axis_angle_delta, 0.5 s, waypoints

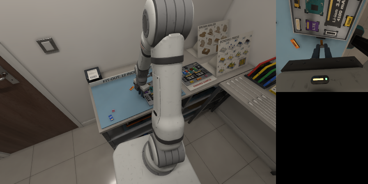R 456 -36 62, 0 0 -100, -93 -36 0, 15. Base. Head -17 52. Camera -4 128 697, 59 -18 -78, -29 -96 0

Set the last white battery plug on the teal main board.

position: 1.8 -6.5 0.1; rotation: 0.01 0.00 -1.00 47.8; gripper: 1.0
